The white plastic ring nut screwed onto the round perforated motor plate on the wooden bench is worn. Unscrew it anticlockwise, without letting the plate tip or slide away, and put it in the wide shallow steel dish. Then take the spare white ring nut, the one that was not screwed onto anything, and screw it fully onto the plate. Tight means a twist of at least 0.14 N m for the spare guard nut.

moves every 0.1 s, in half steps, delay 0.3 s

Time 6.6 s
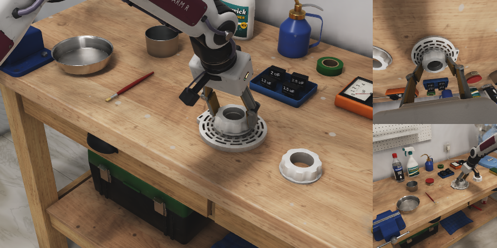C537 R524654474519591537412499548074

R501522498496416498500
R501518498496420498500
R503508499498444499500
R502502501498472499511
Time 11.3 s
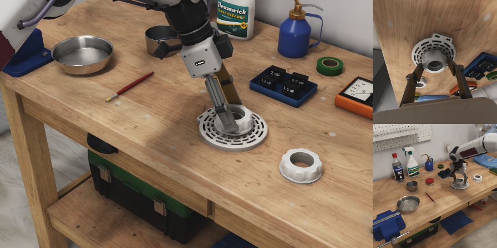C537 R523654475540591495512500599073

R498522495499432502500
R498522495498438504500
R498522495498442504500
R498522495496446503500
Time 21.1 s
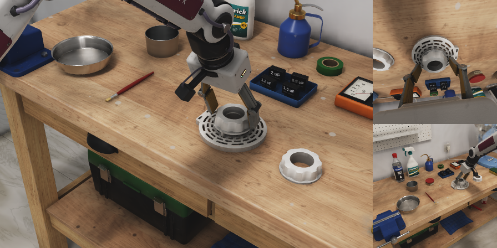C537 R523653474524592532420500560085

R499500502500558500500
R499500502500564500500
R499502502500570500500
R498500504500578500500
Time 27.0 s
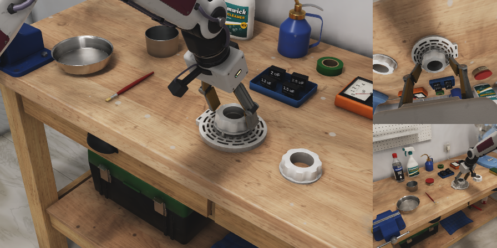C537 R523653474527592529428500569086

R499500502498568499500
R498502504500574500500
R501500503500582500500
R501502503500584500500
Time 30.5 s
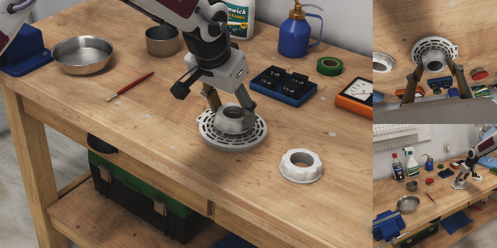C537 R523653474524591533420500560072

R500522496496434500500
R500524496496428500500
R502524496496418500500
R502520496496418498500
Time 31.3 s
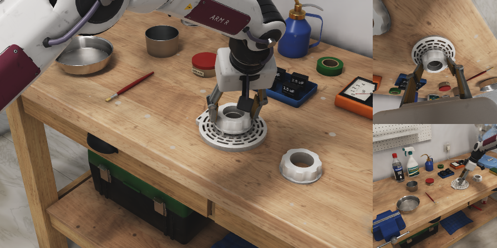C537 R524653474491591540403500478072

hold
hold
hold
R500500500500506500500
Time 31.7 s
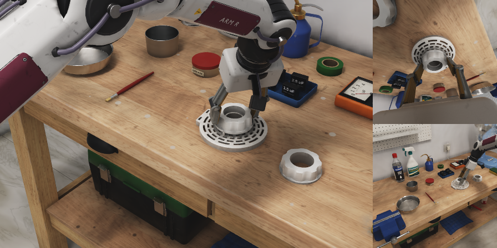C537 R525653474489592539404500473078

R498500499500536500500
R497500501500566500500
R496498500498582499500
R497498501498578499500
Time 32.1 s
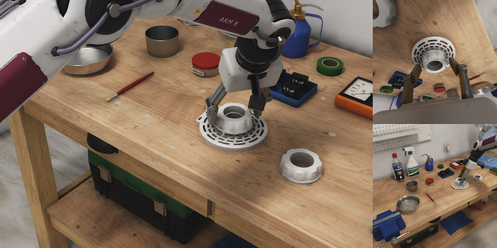C537 R525653474490592539403500475085

R497498501500570500500
R497500501500564500500
R497500501500560500500
R497500501498556499500
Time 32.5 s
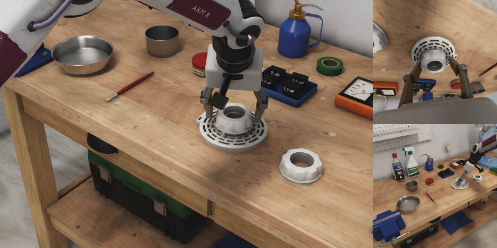C537 R524653474511592538404500526085

R499500502500554500500
R499500502500552500500
R499500502500552500500
R499500502500554500500
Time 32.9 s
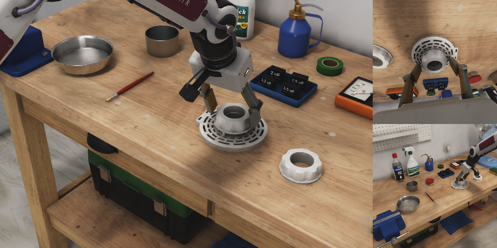C537 R524653474522592533416500555085

R499500502500556500500
R500500500500558500500
R499500502500562500500
R499500502500568500500
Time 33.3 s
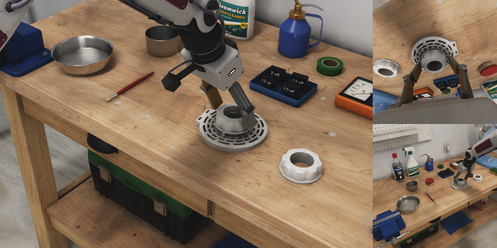C537 R523653474532592523442500581085

R498500504500576500500
R499500502498584499500
R498502504498582499500
R499502502500556500500
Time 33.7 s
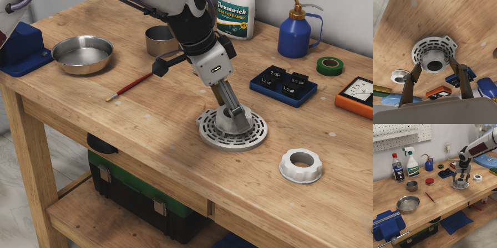C537 R523653475539592509478500598085

hold
hold
hold
R500498500500500500460
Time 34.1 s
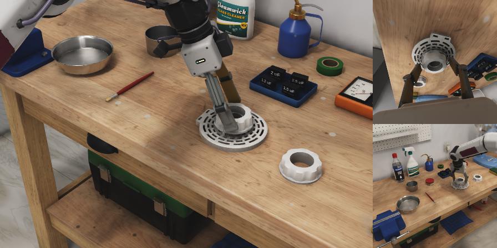C537 R523653475539592494516500599085

R500498500500500500460
R500500500500500500460
R500500500500500500460
R500500500500500500490
R500500500500500500490
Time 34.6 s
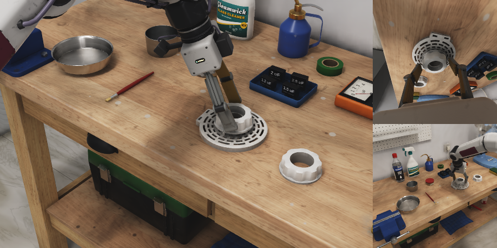C537 R523653475539592494516500599073

R500504500500498500490
R498514499
R497522496500488500500
R498524495500458500500
R498524495499428502500
R499524493499416502500
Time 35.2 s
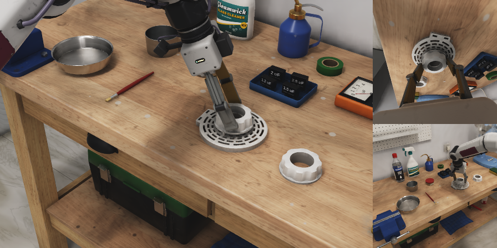C537 R523653475539592494516500599073

R499524493499420502500
R499524493499430502500
R499524493498436504500
R498524495496444503500
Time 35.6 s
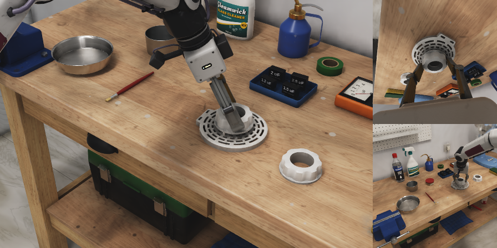C537 R523653475540591510475500597073

R498524495496448503500
R498524495496450503500
R498524495496450503500
R500524496496450503500
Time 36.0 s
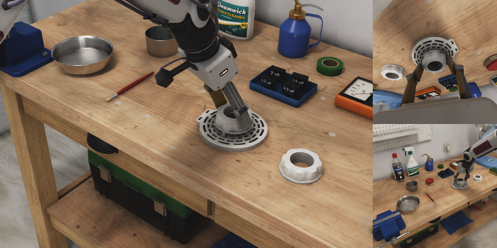C537 R523653474533591525441500580073

R500524496497450501500
R500524496497448501500
R500524496496444500500
R500524496496438500500
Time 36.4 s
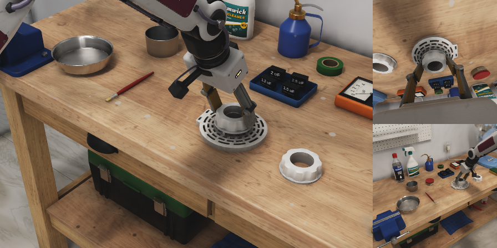C537 R523653474525591533421500562073

R500524496496432500500
R500524496496426500500
R502524496496418500500
R502518496496422498500
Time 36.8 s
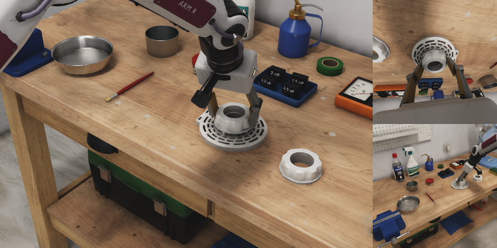C537 R524653474511591540404500527073

R503508499496446498500
R503502499496472498512
R500500500
hold
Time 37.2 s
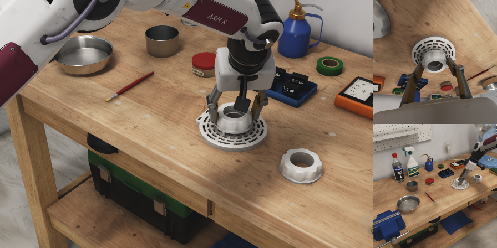C537 R525653474492591540402500480073

hold
hold
hold
R500500500500512500500
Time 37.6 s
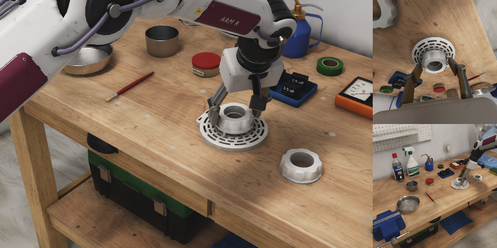C537 R525653473489592538404500473085

R499500502500542500500
R497500501500570500500
R496500500500582500500
R498500499500580500500
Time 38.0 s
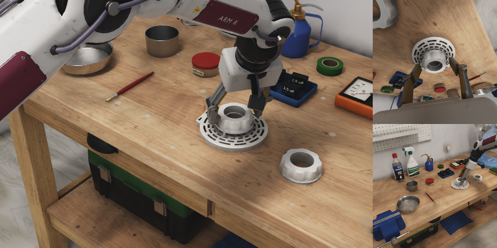C537 R525653474493592539402500481085

R496498503500572500500
R498498504500564500500
R496500503500558500500
R497500501500556500500
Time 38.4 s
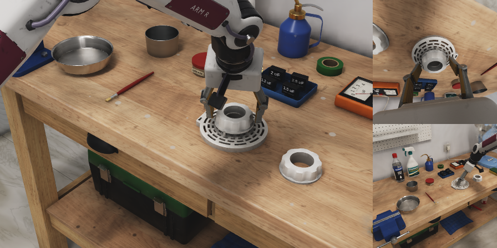C537 R524653474512592538404500530085

R497500501500554500500
R499500502500552500500
R499500502500552500500
R499500502500552500500
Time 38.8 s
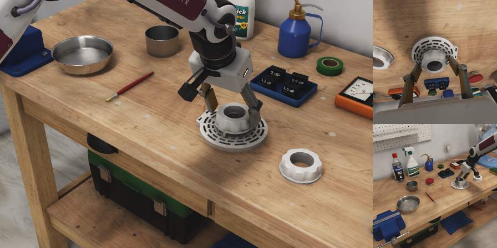C537 R524653474523592533418500557085

R498500504500556500500
R499500502500558500500
R498500504500564500500
R501500503498570499500
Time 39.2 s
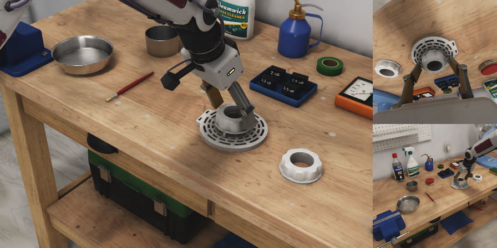C537 R523653474532592524440500580085

R500502504498578499500
R501500503500586500500
R499500502501574498500
R500500500501546498500
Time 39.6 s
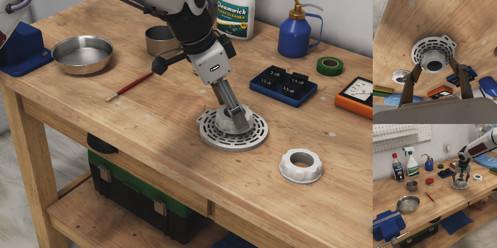C537 R523653475539592507482500598085

hold
R500500500500504500500
hold
hold
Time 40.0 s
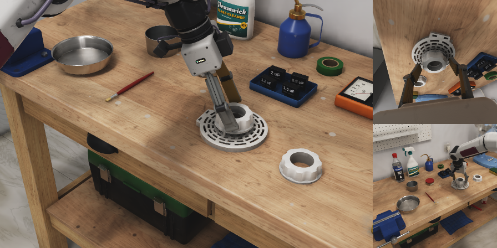C537 R523653475540592494515500599085

hold
R500500500500500500460
R500500500500500500460
R500500500500500500460
hold
R500500500500500500490
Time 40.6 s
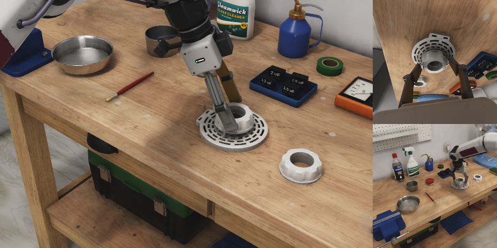C537 R523653475540592494516500599084

R500500500500500500490
R500506500500500500490
R499518497500498500500
R497522496500480500500
R498524495500448500500
R499524493499424502500
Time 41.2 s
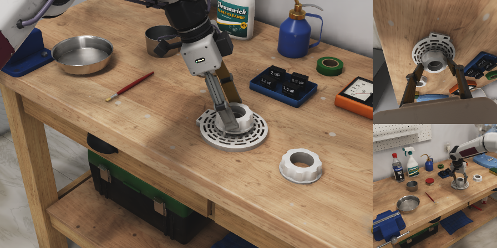C537 R523653475540592494516500599073

R499524493498416504500
R499524493498424504500
R498524495498432504500
R498524495498438504500
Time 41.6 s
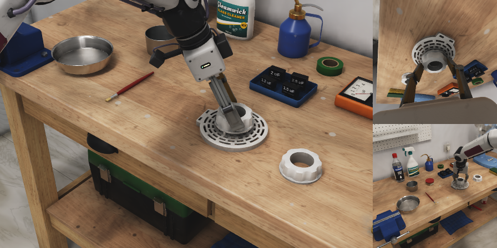C537 R523653475541591507484500599073

R498524495498444504500
R498524495498448504500
R498524495497450501500
R498524495497450501500
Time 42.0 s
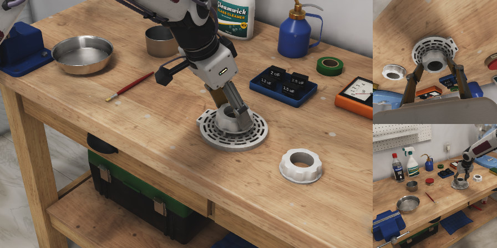C537 R523653474534591523445500584073

R498524495496448503500
R498522495496448503500
R498522495496446503500
R498522495496444503500
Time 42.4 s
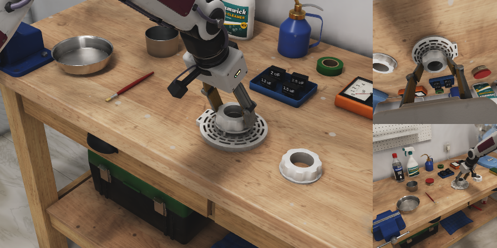C537 R524653474525591533420500560073

R500524496495438502500
R500524496496432500500
R500524496496422500500
R500522496497414501500
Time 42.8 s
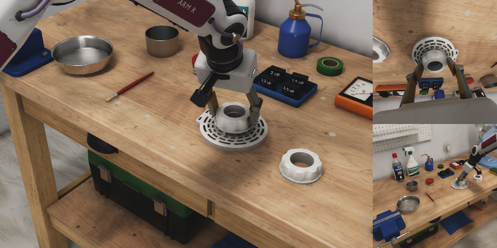C537 R524653474514591539406500534073

R501514498496428500500
R501504498496456498512
R500500500496482498500
R500500500498494499500
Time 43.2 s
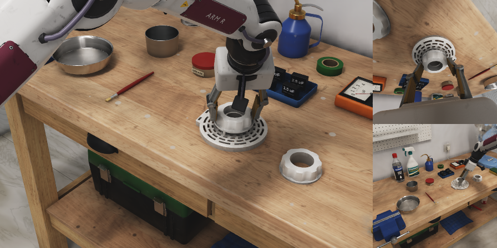C537 R525653474494591541401500487073

hold
hold
hold
R500500500500502500500
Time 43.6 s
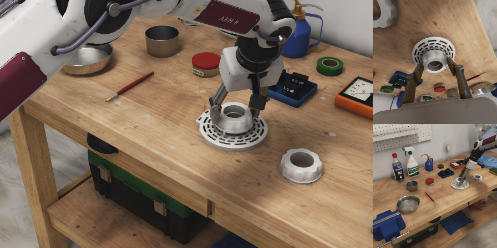C537 R525653474489592539404500474082

R499500502500524500500
R497500501500554500500
R496498500500576500500
R496500498500582500500
R497500501500576500500
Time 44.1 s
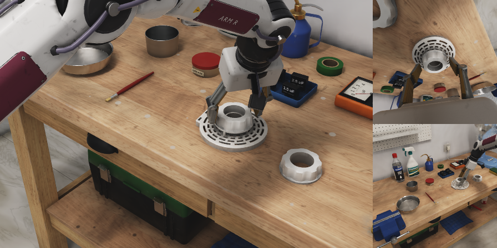C537 R525653474492592539402500481085

R496500503500568500500
R499500502500562500500
R499498502500556500500
R499500502500554500500
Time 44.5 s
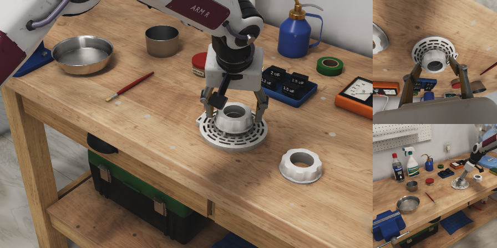C537 R524653474509592539403500524085

R497500501498552499500
R497500501498552499500
R499500502500552500500
R499500502500554500500
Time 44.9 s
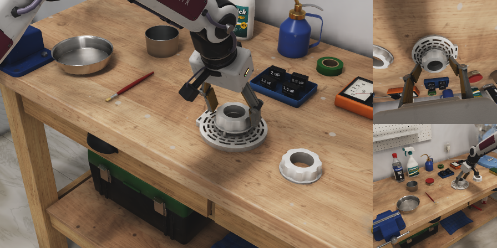C537 R524653474524592532420500560085

R499502502500558500500
R499500502500560500500
R499500502500566500500
R499500502500572500500
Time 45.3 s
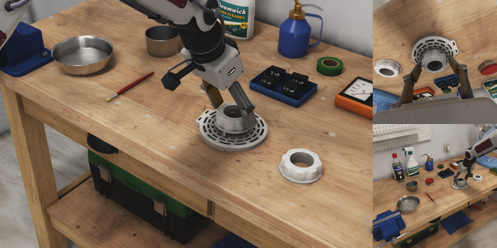C537 R523653474533592523443500582085

R500500504500582500500
R500502504500586500500
R498500504500564500500
R499500502498534499500
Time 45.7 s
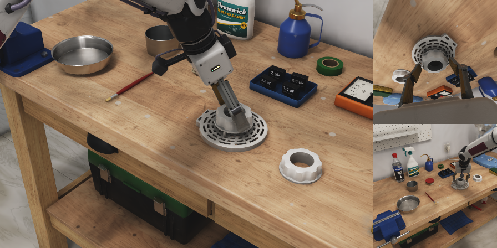C537 R523653475538592510474500597085

hold
hold
R500500500
R500500500501500498460
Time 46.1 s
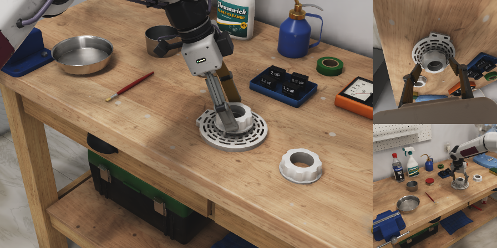C537 R523652475539592494515500599085

R500500500501500498460
R500500500502500501460
R500500500502500501460
R500502500500500500490
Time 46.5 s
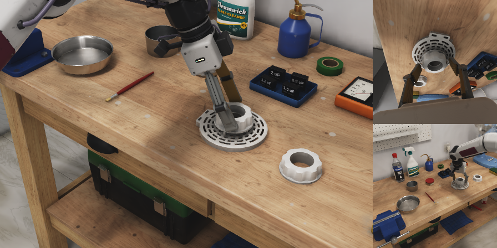C537 R523653475540592493516500599085

R499512497500498500490
R497522496500494500490
R498524495500468500500
R497524494499438502500
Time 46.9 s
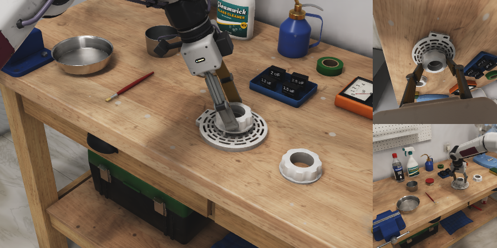C537 R523653475540592494515500599073

R498524492501418503500
R498524492500418504500
R499524493498428504500
R499524493498436504500
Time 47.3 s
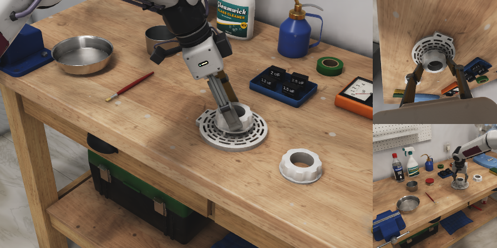C537 R523653475541591503492500600073

R498524495499442502500
R498524495499444502500
R498524495498448504500
R498524495498450504500
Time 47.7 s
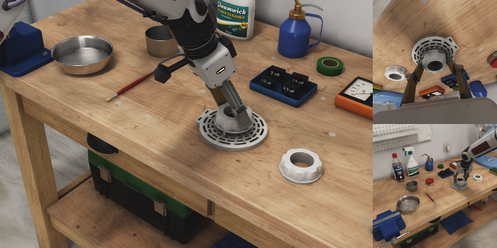C537 R523653474535591522446500584073

R498524495496450503500
R498524495496450503500
R498524495496448503500
R499524493496446503500
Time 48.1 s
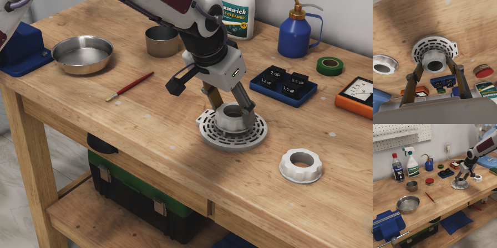C537 R524652474528591531425500566073

R499524493496442503500
R499524493497436501500
R501524494497428501500
R500524496496418500500
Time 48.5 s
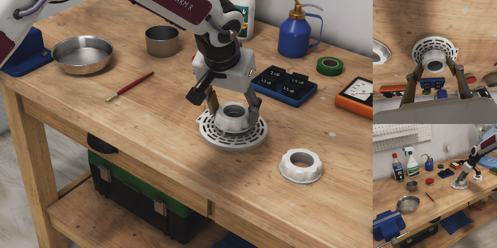C537 R524652474515591539406500535073

R500520496496416500500
R502510496496438500500
R501502498497466501512
R501500498
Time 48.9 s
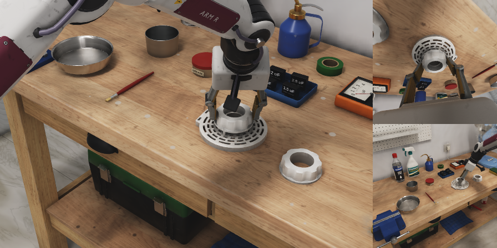C537 R524652474495591541401500488073

hold
R499500502498500499500
hold
hold
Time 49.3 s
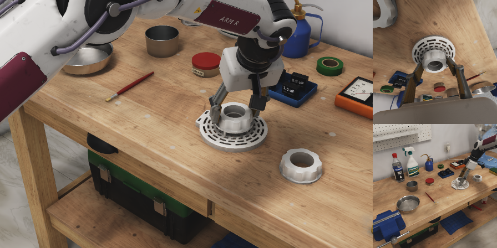C537 R525652474489591539403500474073

hold
hold
R500500500500508500500
R498500499500536500500
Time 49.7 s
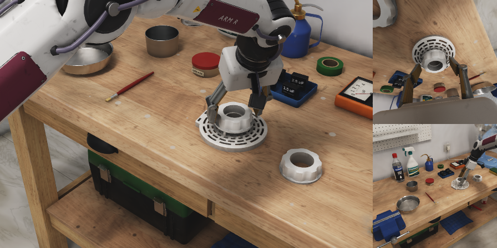C537 R525652474490592538403500474085

R498500499500564500500
R496500500500580500500
R497500501500580500500
R496500503500572500500
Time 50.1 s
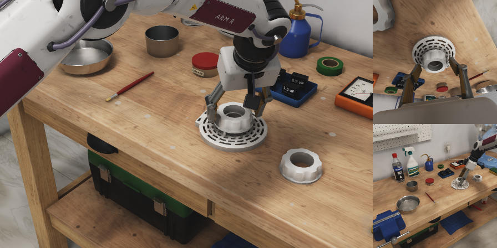C537 R524652474494592539401500485085

R497498501500566500500
R497500501500560500500
R497498501500556500500
R499500502500552500500
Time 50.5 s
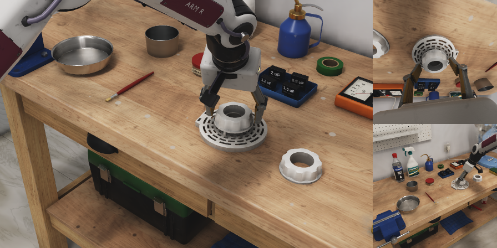C537 R524653474513592538405500532085

R499500502500552500500
R499500502500552500500
R499500502500554500500
R499500502500554500500
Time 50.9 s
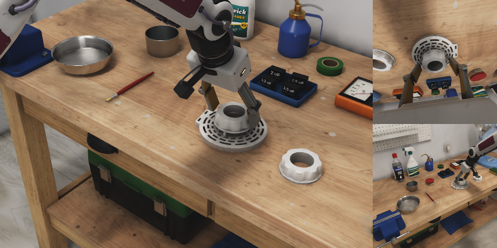C537 R524652474526592531424500565085

R499500502500556500500
R499500502500562500500
R499500502500568500500
R499502502500576500500
